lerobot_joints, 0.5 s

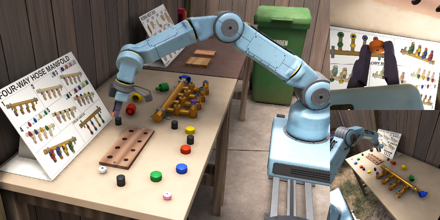R joints -18 50 12 64 -26 58 -15, 700 295 111, 26 15 -95, -49 87 0, 22. Torso joints 493. Camera 204 1311 662, 27 -86 -44, -95 -30 0
{"j1.pos": -18.5, "j2.pos": 50.2, "j3.pos": 12.1, "j4.pos": 63.7, "j5.pos": -25.8, "j6.pos": 57.9, "j7.pos": -14.7, "grip.pos": 31, "t1.pos": 493.2}

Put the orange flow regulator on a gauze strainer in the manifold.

{"j1.pos": -7.3, "j2.pos": 35.3, "j3.pos": 15.2, "j4.pos": 91.0, "j5.pos": -20.2, "j6.pos": 44.1, "j7.pos": -16.4, "grip.pos": 19, "t1.pos": 493.1}
